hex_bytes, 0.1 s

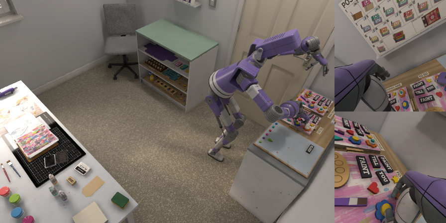R 1036 1389 1231, 0 100 0, 99 0 -12, 15, tips 17 26 106, 17 68 108, 6 44 74, -10 40 66. L 1086 1041 1419, 0 100 0, -84 0 54, 96, tips 15 12 123, 21 -106 124, 4 -106 125, -13 -107 122. Base. Camera 1440, 1 72 70, 100 -1 0

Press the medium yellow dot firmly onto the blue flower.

7B17407B4800800800E168018137F28017E17F48007FF7E08008007D8800800800800800800000800800800800800800800800800800800800800800800
